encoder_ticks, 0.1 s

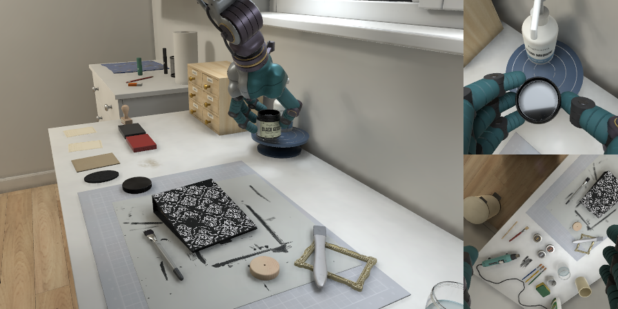R joints -38 45 -21 72 -4 72 -67, 736 64 515, 0 0 -100, 0 100 0, 202, tips 0 -119 232, 37 116 235, 0 116 235, -37 116 235. L joints 39 58 11 76 87 -48 26, 720 779 124, 7 60 -80, 99 -13 -1, 66, tips 0 44 231, 37 -35 232, 0 -49 235, -37 -39 233. Torso joints 211. Camera 964 -273 465, -30 87 -39, 95 32 0
1618,2556,1807,2872,2001,2870,1283,202,0,-119,232,37,116,235,0,116,235,-37,116,235,2487,2705,2175,2910,3040,1502,2347,66,0,44,231,37,-35,232,0,-49,235,-37,-39,233,211

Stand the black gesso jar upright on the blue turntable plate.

1619,2556,1807,2871,2001,2871,1283,202,0,-119,232,37,116,235,0,116,235,-37,116,235,2503,2717,2170,2879,3035,1526,2332,51,0,24,226,37,-32,232,0,-29,231,-37,-30,231,211
